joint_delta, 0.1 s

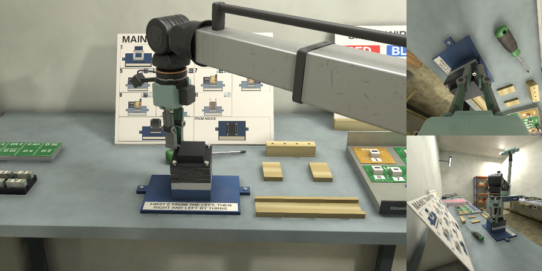R joints 42 92 199 199 0 -92 -15, 684 -577 103, 0 0 -100, -46 -89 0, 13. Torso joints 608. Base. Camera 566 285 505, 6 -91 -41, -100 -6 -2

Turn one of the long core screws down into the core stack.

R497500499499497501256487 B500500500
